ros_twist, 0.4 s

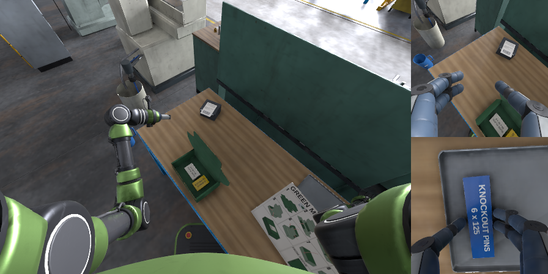R 173 -711 844, -10 11 -99, 73 68 0, 45, tips 0 -31 145, 12 31 147, -12 30 147. L 617 215 1165, 63 -12 -76, -11 -99 7, 51, tips 0 35 145, 12 -34 147, -12 -34 146. Base. Head 0 58. Camera 102 -2 1804, 53 0 -85, 0 -100 0

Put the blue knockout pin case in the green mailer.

right_twist: {linear: {x: 0.000, y: 0.000, z: 0.000}, angular: {x: 0.00, y: 0.00, z: 0.00}}
right_gripper: {position: 0.022}
right_thumb: {thumb_x: 0.000, thumb_y: 0.010, thumb_z: -0.006}
right_index: {index_x: 0.000, index_y: -0.002, index_z: -0.004}
right_middle: {middle_x: 0.000, middle_y: -0.003, middle_z: -0.004}
left_twist: {linear: {x: 0.000, y: 0.001, z: 0.000}, angular: {x: 0.00, y: 0.00, z: 0.00}}
left_gripper: {position: 0.051}
left_thumb: {thumb_x: 0.000, thumb_y: 0.000, thumb_z: 0.000}
left_index: {index_x: 0.000, index_y: 0.000, index_z: 0.000}
left_middle: {middle_x: 0.000, middle_y: 0.000, middle_z: 0.000}
cmd_vel: {linear: {x: 0.000, y: 0.000}, angular: {z: 0.000}}
head: {pan: 0.00, tilt: 0.00}
